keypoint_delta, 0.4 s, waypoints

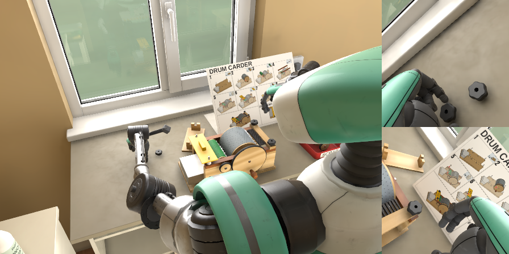R 284 642 949, 0 100 -1, -70 1 72, 36, tips 15 22 125, 24 72 125, 6 73 125, -10 40 66, -21 39 60. L -229 790 890, -1 100 0, 32 0 -95, 22, tips 15 -21 124, 15 -73 125, 6 -44 74, -10 -40 66, -21 -39 60. Base. Camera 1655, -3 59 80, 100 5 0

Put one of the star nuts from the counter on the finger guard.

R500500500503500496497500503t500500500i500500500m501500500r500500500l500500500 L501500500496500506500500493t500495500i500504500m500501499r500500500l500499499 B500500500
